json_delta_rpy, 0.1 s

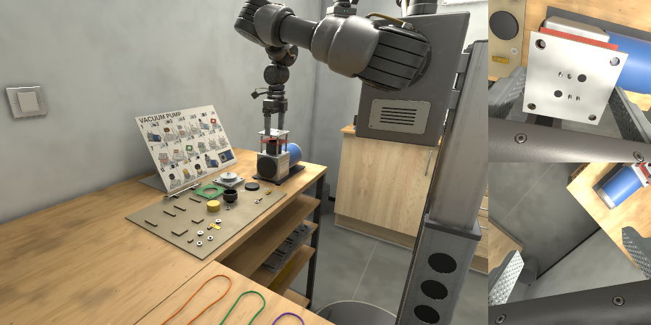R 338 -302 532, 0 0 -100, 53 85 1, 110. L 476 -45 204, 0 0 -100, -3 -100 0, 91. Base. Camera -8 886 444, 53 -78 -34, -83 -56 0

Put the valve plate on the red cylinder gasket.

{"left": {"position": {"x": 0.4, "y": 0.1, "z": -2.6}, "grip": 0.74}}
